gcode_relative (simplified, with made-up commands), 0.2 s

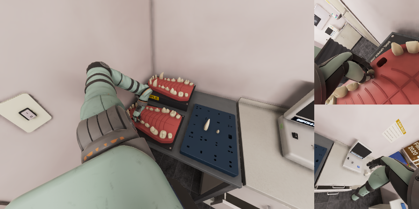R 428 -174 624, 0 0 -100, 100 0 0, 81, tips 13 -10 103, 18 89 104, 3 90 105. L 168 535 20, 1 0 -100, 85 52 1, 7, tips 13 -29 105, 20 -48 105, 6 -48 105. Base. Head 58 44. Camera 34 69 608, 38 62 -69, 85 -52 0

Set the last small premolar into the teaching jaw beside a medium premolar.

T1 G91 G1 X0.0 Y0.4 Z0.0
T2 G91 G1 X0.0 Y-0.1 Z2.4 A0.0 B0.0 C0.0 S5.6
T2 M100 (thumb) -1.8 18.5 6.1
T2 M100 (index) 2.0 -8.9 3.2
T2 M100 (middle) 0.7 -8.4 3.6
